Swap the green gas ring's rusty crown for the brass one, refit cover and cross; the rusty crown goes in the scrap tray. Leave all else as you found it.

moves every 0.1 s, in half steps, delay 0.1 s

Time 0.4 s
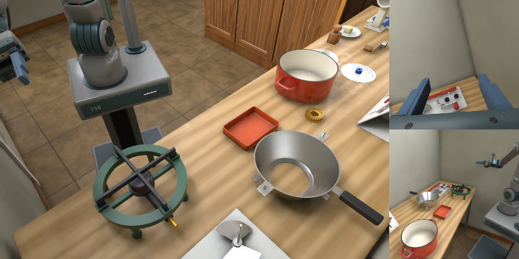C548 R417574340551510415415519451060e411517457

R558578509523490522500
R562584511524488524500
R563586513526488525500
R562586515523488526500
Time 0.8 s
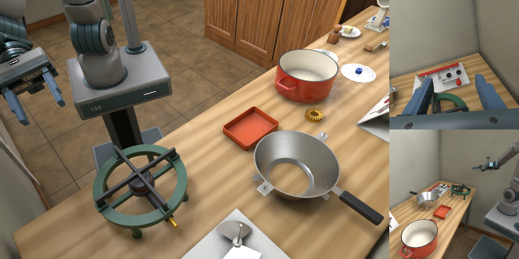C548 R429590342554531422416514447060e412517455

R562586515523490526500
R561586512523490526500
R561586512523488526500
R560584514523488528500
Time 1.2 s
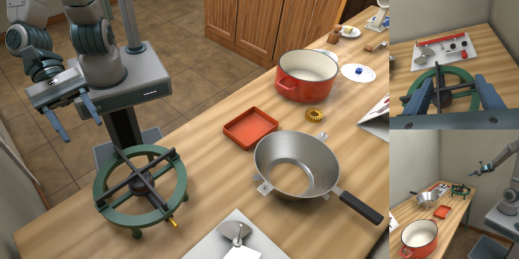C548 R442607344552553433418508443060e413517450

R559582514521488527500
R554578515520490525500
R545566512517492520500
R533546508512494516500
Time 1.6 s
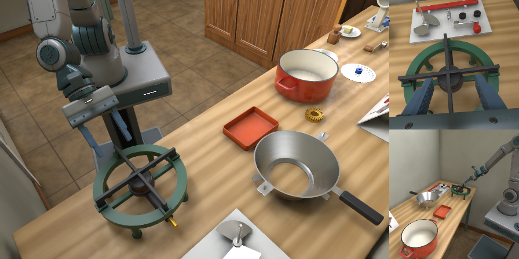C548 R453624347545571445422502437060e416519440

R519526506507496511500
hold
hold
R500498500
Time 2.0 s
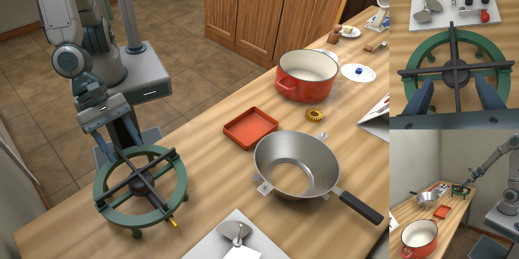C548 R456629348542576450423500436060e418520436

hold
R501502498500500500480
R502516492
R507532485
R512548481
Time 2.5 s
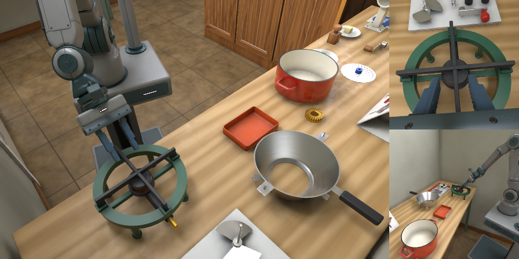C548 R457630347542576450423500436040e419520434

R514552481
R510544486
R507530492
R503514497
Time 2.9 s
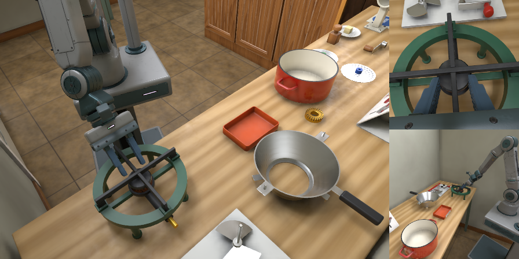C548 R459640344542576450423500436040e422524424

hold
hold
R500500500500500500460
R500500500
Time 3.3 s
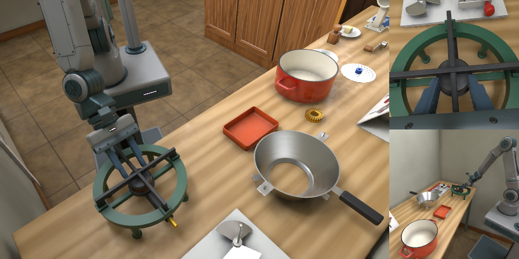C548 R459641343542576450423500436040e423525422

hold
hold
hold
hold
R500486500
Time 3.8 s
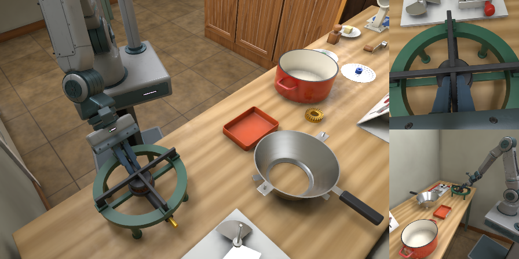C548 R460641343542576450424500436008e423525422

R502472501500500500500
R510450507500494500500
R525438522499490498500
R551448545499484498500
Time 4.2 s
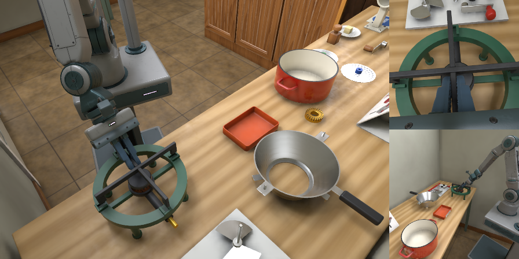C548 R460637344542576451424500435008e421523425

R576470565499480498500
R590486576500476500500
R591490578500476500500
R589490578498476499500
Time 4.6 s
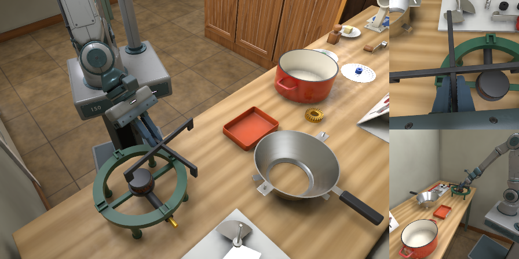C548 R476630357549576458435500424008e421520435

R589490578499478498500
R587498577501476498500
R582514573501476498500
R562548557500476500500
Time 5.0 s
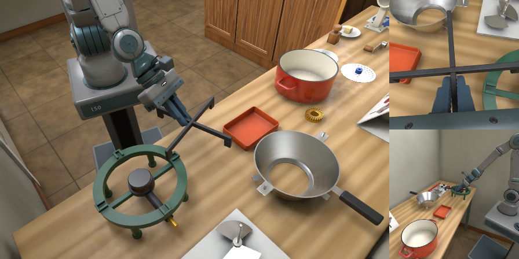C548 R494629373556576466449500414008e424520439

R541578538500478500500e559524445
R519596519500480500500e570534429
R506596508498480499500e567542426
R497576503498484499500
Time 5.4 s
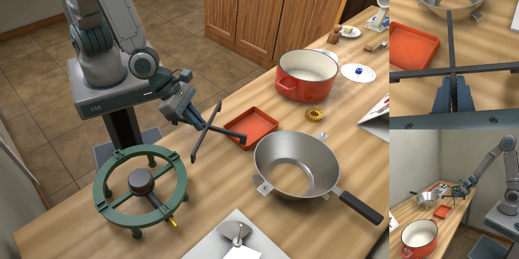C548 R502645380560576475462500407008e434524429

R496552501501488498500
R499524502
hold
hold
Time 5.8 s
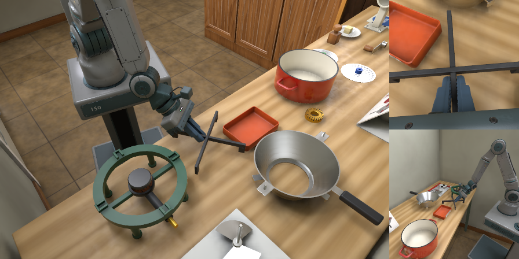C548 R502655380562576480469500405008e442530419

hold
hold
R498510499
R498522501
R500528500
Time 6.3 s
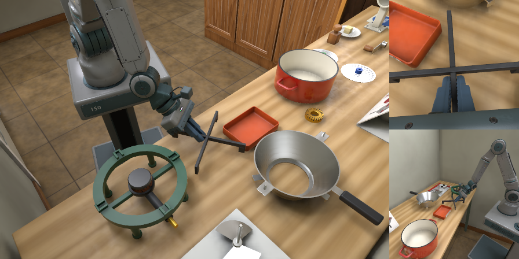C548 R501655380562576480469500405008e442531419

R499522502
R500516500
R498512501
R498506499
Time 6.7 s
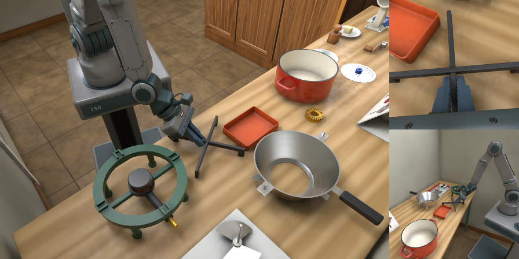C548 R502661380562576480469500405008e446534415

hold
hold
R499506502500500500540
R499506502500500500540
R499506502500500500540
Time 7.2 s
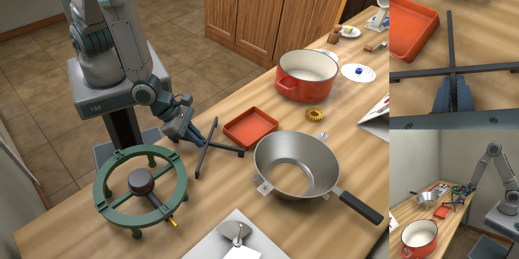C548 R502661380562575479469500405008e447534415

R500500500500500500523
hold
hold
hold
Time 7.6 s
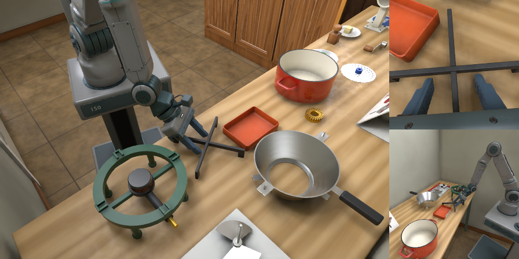C548 R502662380562576479469500405059e447534415

hold
R498482499500500500519
R498462499
R495434494500508500500
R489416488500516500500
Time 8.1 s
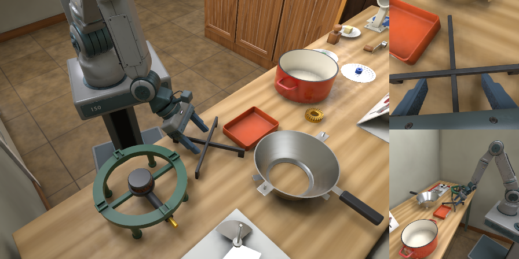C548 R501657380562576479468500405078e445532417

R475406473500522500500
R457412457500526500500
R439432439500526500500
R428452430500526500500
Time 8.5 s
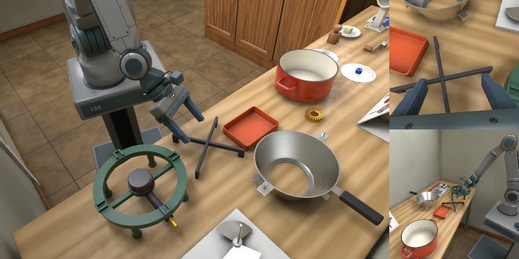C548 R495639374558575469454500411078e432523430

R419470423502526501500
R418482420502526501500
R416490420500526500500
R417494422500526500500
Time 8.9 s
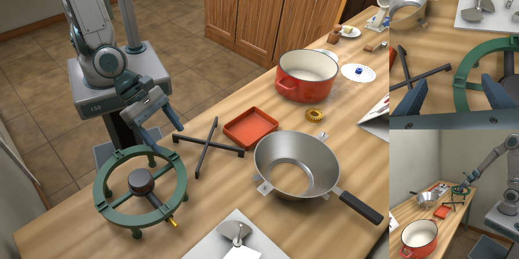C548 R479633359552576460439500421078e424521432

R420496425500526500500
R429504432499524502500
R448514451499518502500
R469520472500512500500
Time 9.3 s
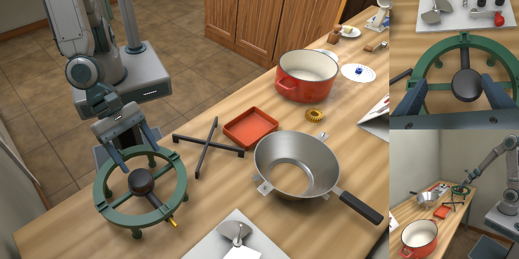C548 R464633344544576452426500433078e422522428

R485512487
hold
hold
hold
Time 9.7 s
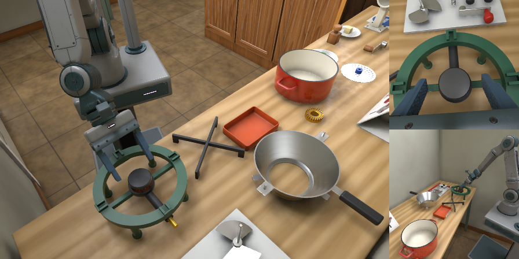C548 R461636342542576451424500435078e422524425

hold
R506518494
R512536487
R513546485
R509538490499500502500
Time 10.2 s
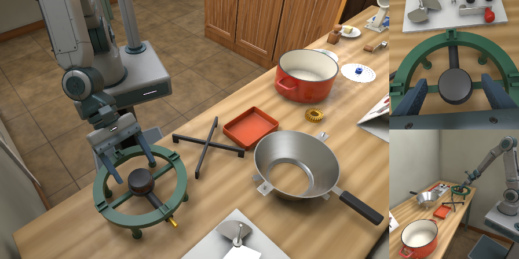C548 R462639340542576451424500435078e424525421

R503520497
hold
R498500499
hold
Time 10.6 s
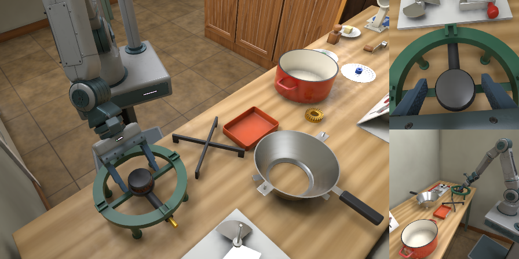C548 R463644339542576450424500435078e427528417

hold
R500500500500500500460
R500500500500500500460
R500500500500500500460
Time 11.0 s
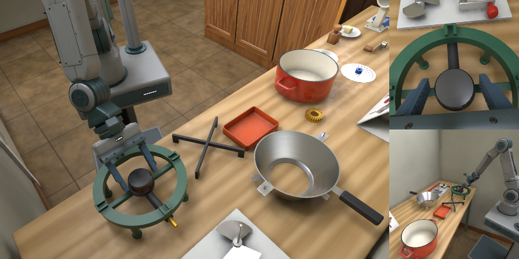C548 R463644339542576450424500436058e427528417

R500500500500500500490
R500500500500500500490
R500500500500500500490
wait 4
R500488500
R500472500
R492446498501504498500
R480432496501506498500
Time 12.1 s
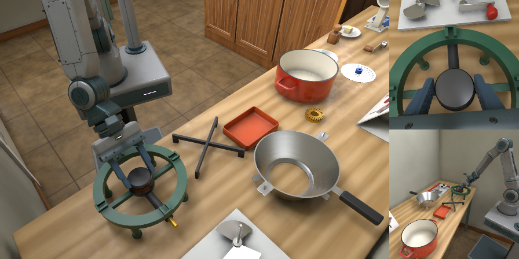C548 R463642339541576450424500436057e425527418

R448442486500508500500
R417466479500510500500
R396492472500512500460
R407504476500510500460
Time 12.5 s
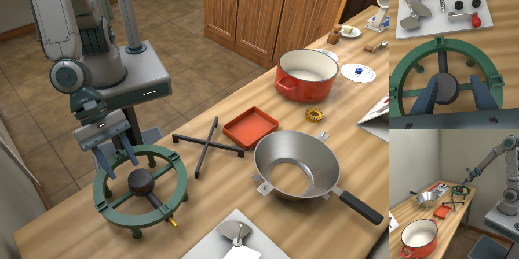C548 R454631337539576448420500440047e419523426

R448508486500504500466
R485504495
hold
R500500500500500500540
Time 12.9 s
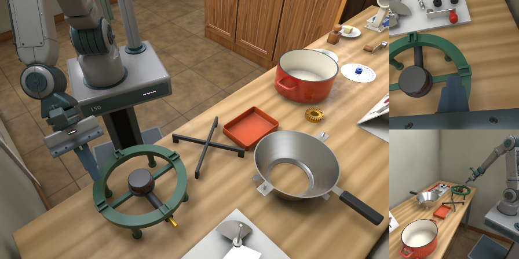C548 R442632333537576447418500443000e416523424

R500492500500500500540
R500476500500500500540
R511462505500498500540
R526460510500496500537
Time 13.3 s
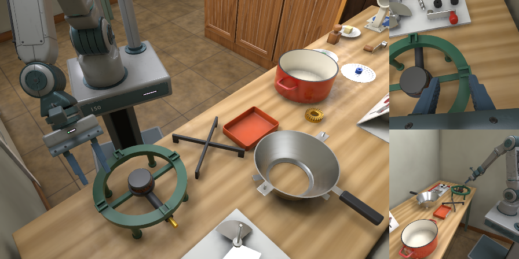C548 R442630333537576447418500443041e416523426

R550480520500494500500
R569512527500492500500
R576538532500490500500
R567548527500492500500
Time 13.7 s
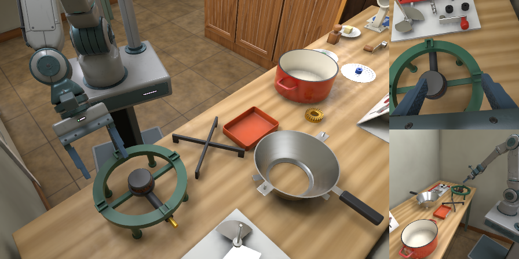C548 R450626337539576448420500440078e418521430

R548544521500494500500
R527538513500494500500
R511524505
hold
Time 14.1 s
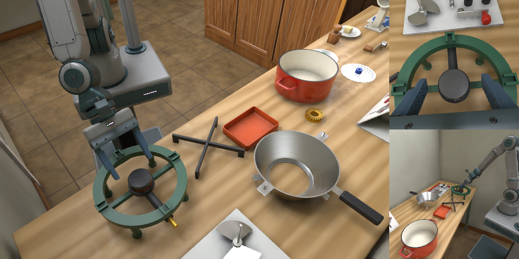C548 R461635341542576450423500436078e421523425

hold
R500500500
hold
hold
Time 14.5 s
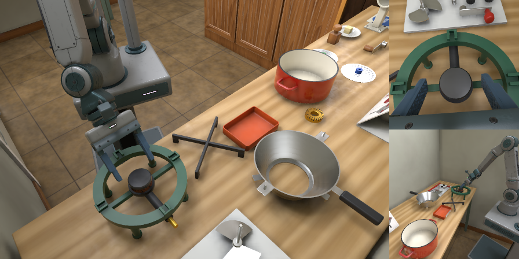C548 R461636342542576450424500435078e421524424

R504518493
R508536488
R510546486
R509536490
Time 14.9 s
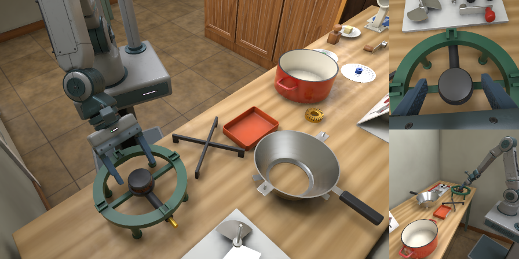C548 R462640340542576450424500435078e423525420

R503520497
R501508498
hold
hold
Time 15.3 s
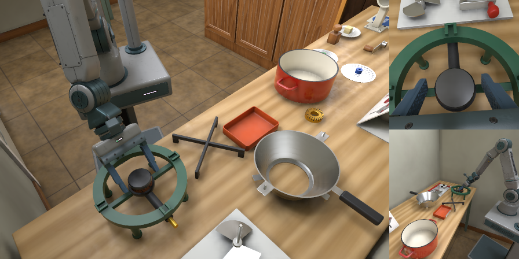C548 R463645339542576450424500435078e426528416

hold
R500500500500500500460
R500500500500500500460
R500500500500500500460
R500500500500500500490
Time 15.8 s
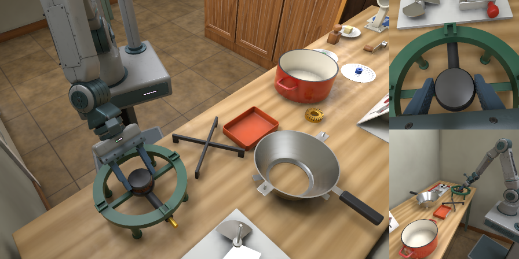C548 R463645339542576450424500435057e426528416

R500500500500500500490
R500500500500500500490
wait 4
R500494500
R500488500
R500482500
R500480500
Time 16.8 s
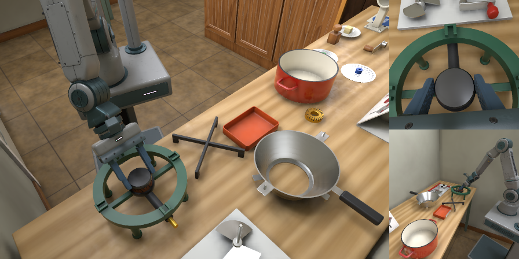C548 R463644339542576450424500435057e425528417

R500476500
R500474500
R498480499
hold
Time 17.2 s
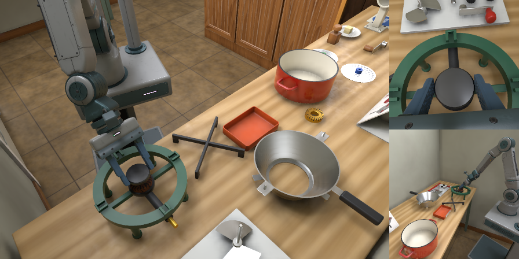C548 R463639339542576450424500435057e423526420

hold
hold
hold
R498490499500502500500
R492478498
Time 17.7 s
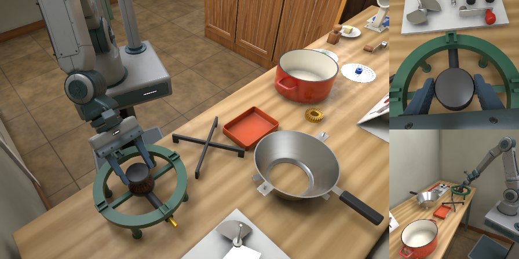C548 R463639339542576450424500435057e422525420

R471474493500504500500
R447478488500506500500
R420490482500510500500
R403498476500510500500
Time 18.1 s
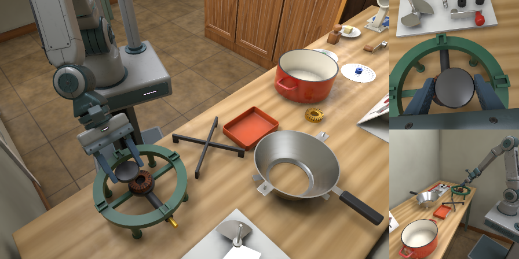C548 R458634338541576449422500437057e420524423

R395502474500510500500
R393504473500510500500
R395508474500512500500
R399516475500512500500
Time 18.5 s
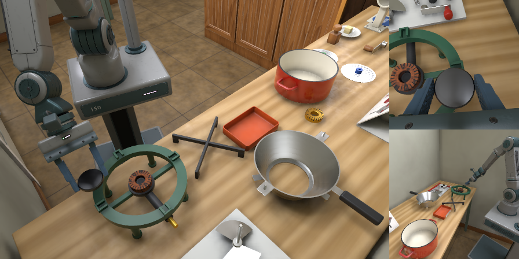C548 R435635332536576446417500444057e415524422

R417542479500512500500
R436570484500510500500
R465586491499510502500
R484584497499510502500
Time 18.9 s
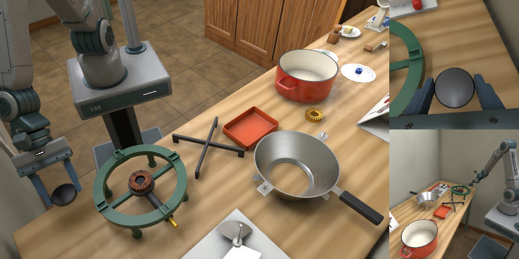C548 R420643328533576444414501450057e410528413

R498566501500508500500
R499546502
R500522500500502500500
hold
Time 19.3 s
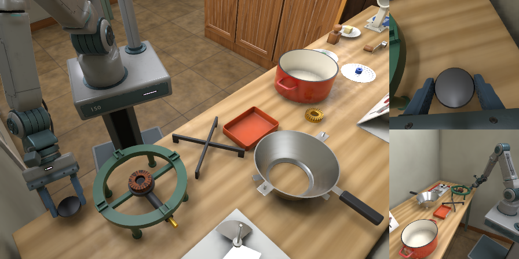C548 R418657327530576442411500454057e410535403

hold
hold
hold
R502512501
R502524501
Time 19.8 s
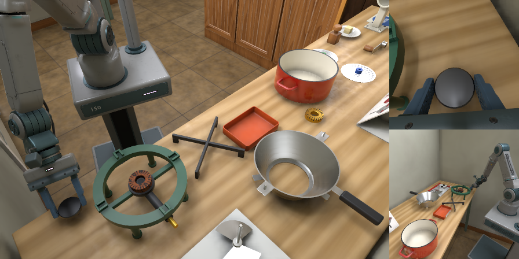C548 R418658327529576442411500455057e410536402

R500530500
R500524500
R499518502
R499514502
